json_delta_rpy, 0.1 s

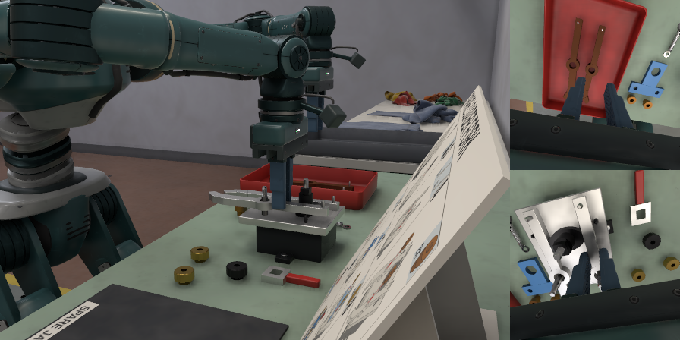R 491 -44 84, -1 0 -100, -1 -100 0, 13. L 452 266 153, 1 0 -100, -1 -100 0, 27. Base. Camera 727 -672 294, -40 89 -24, 91 40 -2

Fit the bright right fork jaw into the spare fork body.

{"right": {"position": {"x": -0.1, "y": -0.4, "z": -1.0}, "rotation": {"roll": 0.0, "pitch": -0.1, "yaw": -0.2}, "grip": 0.00}}
